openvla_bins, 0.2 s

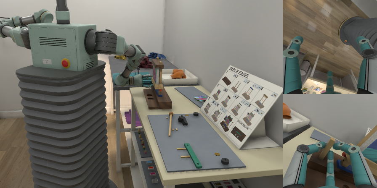R 95 -99 1723, 99 -3 12, 12 33 -94, 20, tips 0 -21 146, 13 10 144, -13 10 144. L -615 -270 1611, -2 95 32, 94 13 -30, 142, tips 0 82 146, 72 -41 146, -72 -41 146. Base. Camera 571, 2 -94 -33

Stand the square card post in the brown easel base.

128 128 128 128 128 128 51 128 128 128 130 128 129 126 128 129 128 128 128 128 128 128 255 128 128 128 128 128 128 128 128 128 128 128 128
